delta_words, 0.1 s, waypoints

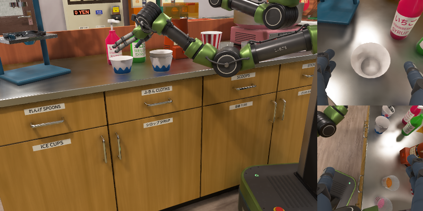R 399 6 1339, -64 76 -14, -48 -25 84, 126, tips 0 -75 146, 12 74 147, -12 74 147. L -147 208 1265, -67 61 42, 58 8 81, 126, tips 0 72 146, 12 -71 147, -12 -71 147. Camera 1184, -1 37 93, 100 4 0

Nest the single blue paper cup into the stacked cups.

R right 0 tipaway 0 L left 23 down 33 away 13 tipaway 0 close 7t500496500i500504501m500504501
